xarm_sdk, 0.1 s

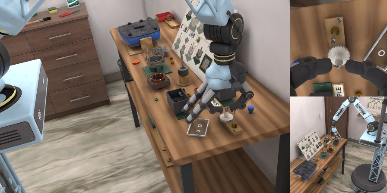R 700 0 46, 0 0 -100, -98 18 0, 20, tips 0 -23 157, 30 125 157, 0 21 160, -30 125 157. Camera 345 -730 615, 12 85 -51, 96 -24 -16
arm.set_servo_cartesian([699.9, -0.4, 46.3, -179.7, -0.1, -100.3])
arm.set_gripper_position(111)
arm.move_thumb(0.0, -22.6, 157.4)
arm.move_index(30.3, 124.5, 157.2)
arm.move_middle(0.0, 20.5, 159.7)
arm.move_ring(-30.3, 124.5, 157.2)

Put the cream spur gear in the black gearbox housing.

arm.set_servo_cartesian([700.0, -0.5, 46.5, -179.7, -0.2, -100.2])
arm.set_gripper_position(103)
arm.move_thumb(0.0, -22.5, 157.5)
arm.move_index(30.3, 123.7, 157.8)
arm.move_middle(0.0, 20.4, 159.8)
arm.move_ring(-30.3, 123.7, 157.8)
